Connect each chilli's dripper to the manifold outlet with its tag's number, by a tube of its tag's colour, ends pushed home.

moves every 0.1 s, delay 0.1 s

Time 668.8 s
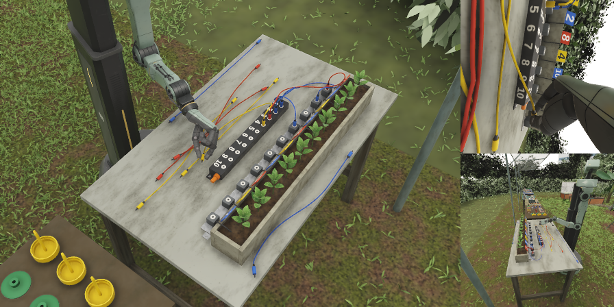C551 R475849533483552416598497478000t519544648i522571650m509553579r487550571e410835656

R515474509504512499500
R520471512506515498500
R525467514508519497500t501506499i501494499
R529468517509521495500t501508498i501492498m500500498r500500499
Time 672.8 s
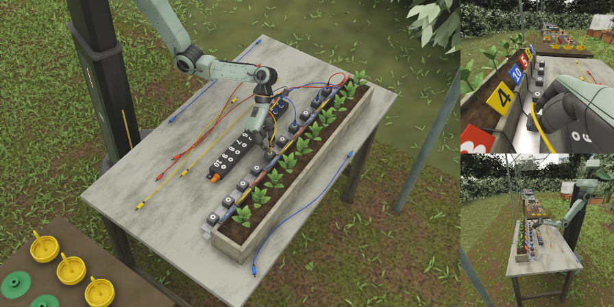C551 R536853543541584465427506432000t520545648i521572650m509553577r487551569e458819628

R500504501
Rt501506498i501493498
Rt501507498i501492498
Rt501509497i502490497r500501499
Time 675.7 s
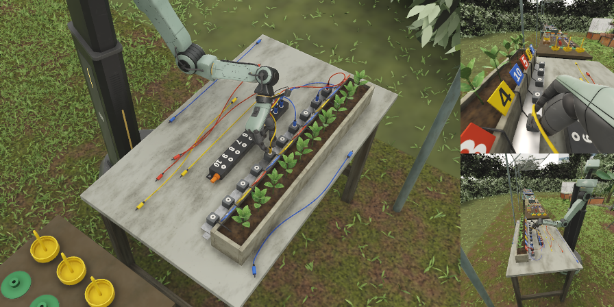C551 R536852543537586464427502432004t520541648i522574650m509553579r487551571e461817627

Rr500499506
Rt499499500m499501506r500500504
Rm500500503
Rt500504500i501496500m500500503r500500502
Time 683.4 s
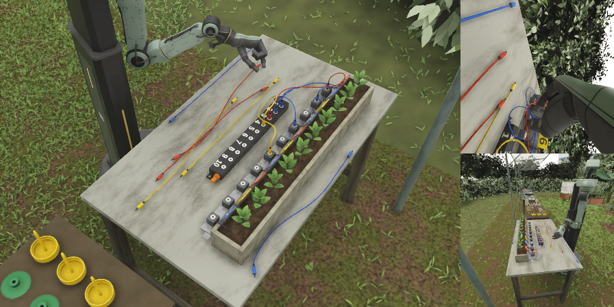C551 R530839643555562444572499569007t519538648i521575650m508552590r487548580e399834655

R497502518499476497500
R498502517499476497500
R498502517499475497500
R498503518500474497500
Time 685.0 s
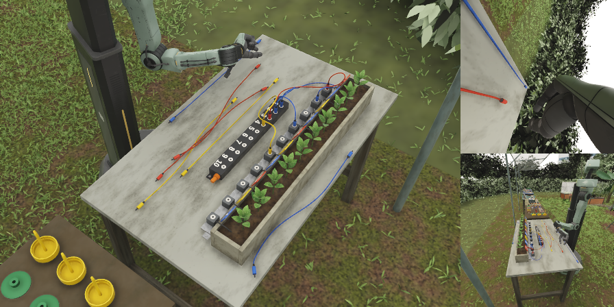C551 R529848674573550547447498585007t519538648i521575650m508552590r487548580e427833649

R504529503500475500500
R501527501500486500500
R499522501500495501500
R498513501
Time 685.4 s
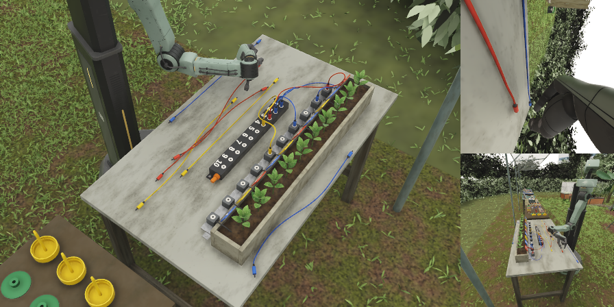C551 R529858675560549563428497570007t519538648i521575650m508552590r487548580e438831646

hold
hold
hold
R500506500500501500500
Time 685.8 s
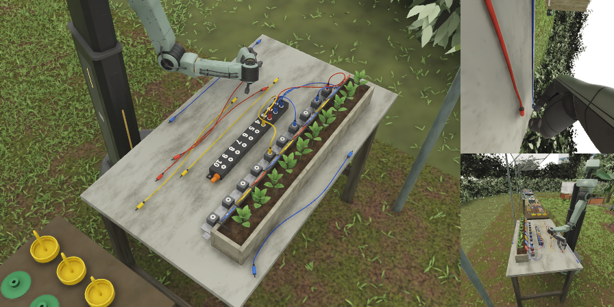C551 R529861675559550563428497569007t519538648i521575650m508552590r487548580e438831646

R500513500500502500500
R500515500500502500500
R500515500500502499500
R499512500
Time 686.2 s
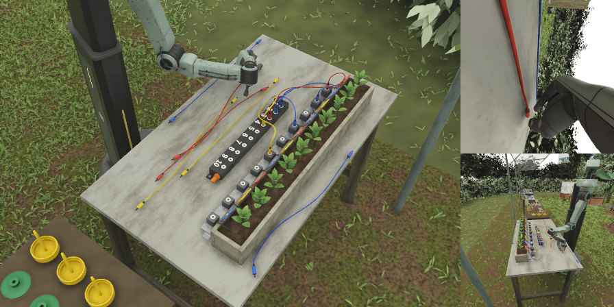C551 R529867675561549562430497571007t519538648i521575650m508552590r487548580e436831646

R499510500t500501500
R500506499t500503500i500497500
hold
R500504500t501504500i501495500
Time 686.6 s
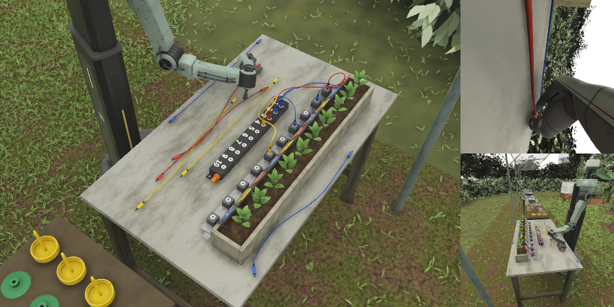C551 R529869675562549562430498571006t519539648i521576650m508552589r487548580e436831646

Rt501504500i501494500
Ri501493500
Rt500503500i501492499
Rt500503500i501490499
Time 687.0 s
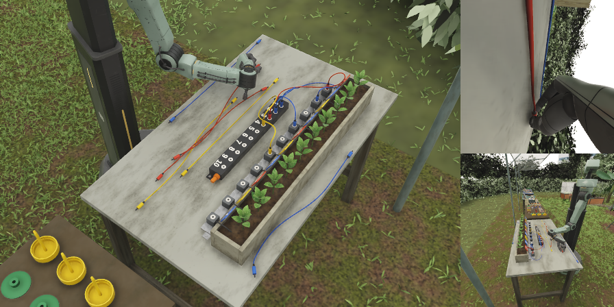C551 R529869675561548562430497571001t519543648i521574652m508552589r487548580e436831646

Rt500504500i501490499
Rt501500500i501493498
Rt501504499i502490497m500500499r500500499
Rt501508497i502487495m500499496r500500496
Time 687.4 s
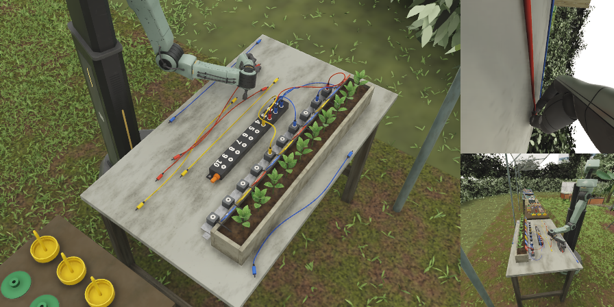C551 R529869675561548562430497571000t519544649i521573652m508552589r487548580e436831646

Rt501509497i502485495
Ri503485495m500500496r500500496
R502503500t501508497i503484495m500500496r500500497
R502500500t501508498m500500496r500500497
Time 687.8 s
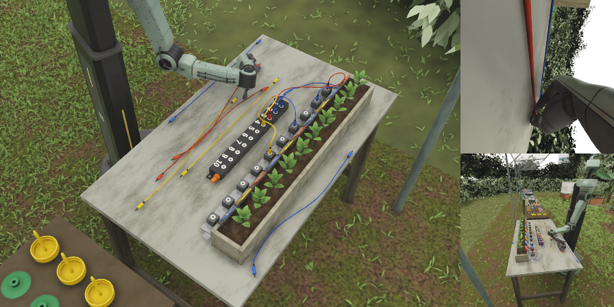C551 R529869675561549562430497571000t519546648i521572651m508552584r487549575e436831646

R501497500m500500496r500500497
R501492500m500500496r500501497
R500486500t501509498i501488497m500500496r500501497
R500483500t501506498i501492498r500501497
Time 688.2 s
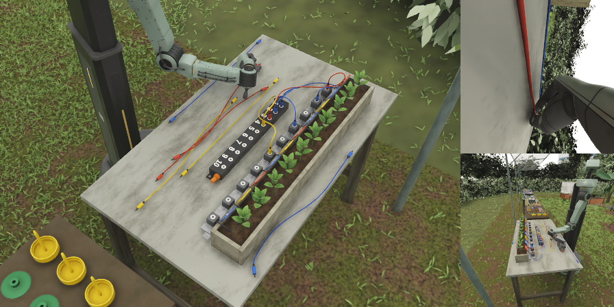C551 R529865675561549562430498571000t519543649i522570651m508552579r487549571e436831646

R500483501i501493498m500501499r500501498
R500487501m500501501r500501500
R500494500m500501502r500500502
hold
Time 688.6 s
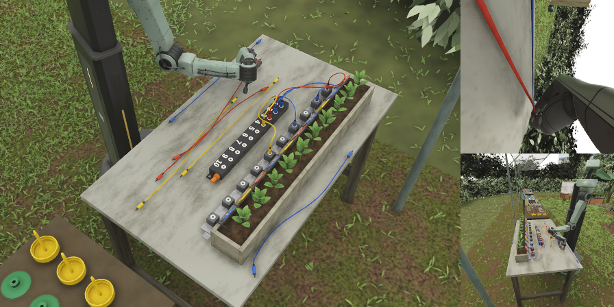C551 R529860675561549562430498571000t519543649i522570651m508553579r487550570e436831646

hold
R494492490500501500500t501507498m500500501
R487484481499504500500
R485483481497512502500t501508498i501492498m500500499r500501499
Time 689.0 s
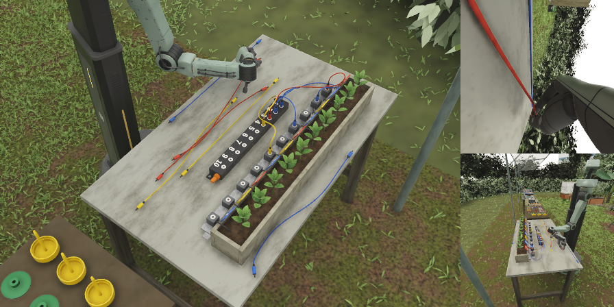C551 R528857672562550560431498573000t520543649i522570651m508553580r487550571e433832646

R486485485495521504500t501510497i501490497m500500498r500501498
R487485488494526505500t501511497i501489497m500501497
R487484488495529506500t501512497i502487496m500501497r500501498
R488484486496530507500t501513496i502486495
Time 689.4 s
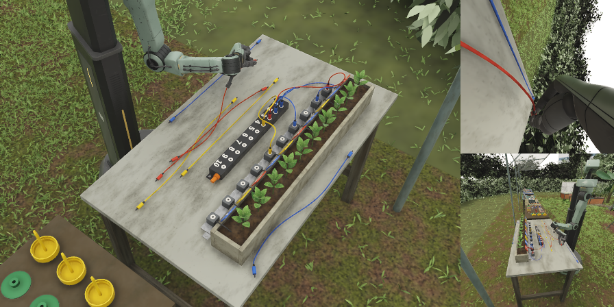C551 R522850664574558533459501591000t520544648i521570651m508554578r487551569e416835652

R489484485497530508500t501514496i502485495r500501498
R490486485498530509500t501512496i502487496m500500499
R491487484499530509500t501513496i502486495
R492488482500530509500i503485495
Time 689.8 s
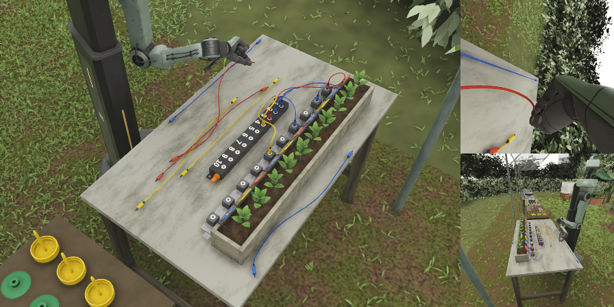C551 R516844655571570491510503599000t520544649i521570651m508554576r487552567e404834657

R492489481502530509500t501512496i502486495
R493490480503531509500t501510497i502488496
R494492479504531509500t501512496i502486496
R495493478505530509500t501514495i502485495
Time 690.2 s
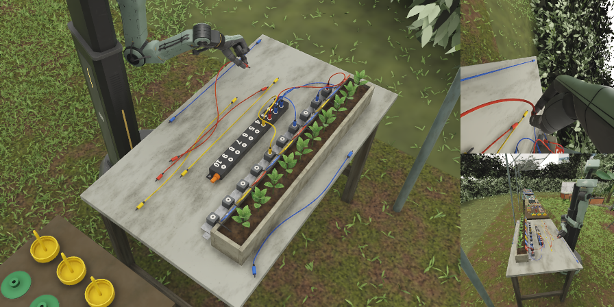C551 R512840644549580466554503584000t520544649i521570651m508554576r487552567e401834658

R496494477505530508500
R496495476506530508500
R496495475508530507500t502513496
R496495474508530506500
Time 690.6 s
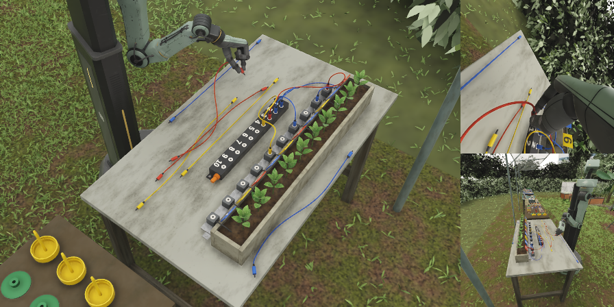C551 R509838635525587458582504557000t519544648i521570651m508554576r487552567e407835656

R496496474508530505500
R495496473509530504500
R494496472510530503500
R494496472510530502500
